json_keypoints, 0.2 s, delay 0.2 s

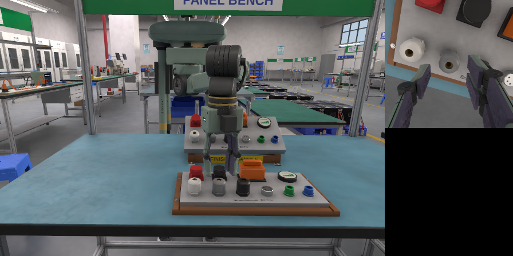R 893 88 96, 0 0 -100, -31 95 0, 48. Base. Camera 1429 16 336, -97 1 -26, 1 100 1
{"arm": {"points": [892.7, 88.0, 216.1, 903.2, 55.2, 96.1, 882.4, 120.2, 96.0]}, "base": [0.0, 0.0, 0.000]}

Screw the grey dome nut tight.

{"arm": {"points": [892.5, 88.2, 292.8, 911.2, 30.2, 173.1, 874.4, 145.1, 172.5]}, "base": [0.0, 0.2, 0.000]}
